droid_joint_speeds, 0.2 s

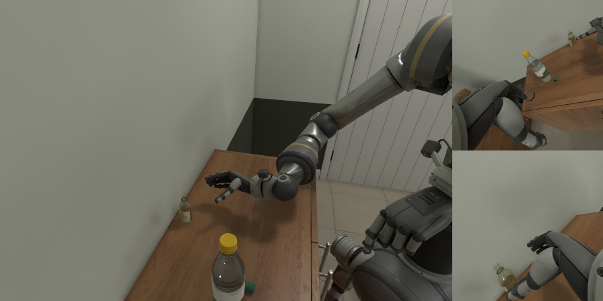R joints 37 35 -45 82 144 77 -6, 672 -366 95, 94 -18 -28, -18 -98 4, 80, tips 13 -7 104, 18 86 105, 3 85 106, -11 85 103, -23 82 89. L joints 91 38 -87 117 51 -75 67, 553 44 227, 0 0 -100, -96 27 0, 48, tips 12 2 104, 13 -81 104, 5 -37 63, -8 -34 56, -18 -32 50. Torso joints 258. Camera 922 158 581, -42 -74 -52, -87 49 -1

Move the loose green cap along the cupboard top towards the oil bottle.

[-0.04, 0.06, 0.03, 0.14, 0.03, 0.06, -0.05, 0.01, 0.000, 0.000, 0.000, 0.000, 0.000, 0.000, 0.000, 0.000, 0.000, 0.000, 0.000, 0.000, 0.000, 0.000, 0.000, 0.02, 0.29, 0.07, 0.22, 0.07, -0.01, -0.06, 0.40, 0.000, 0.000, 0.000, 0.000, 0.000, 0.000, 0.000, 0.000, 0.000, 0.000, 0.000, 0.000, 0.000, 0.000, 0.000, 0.000]
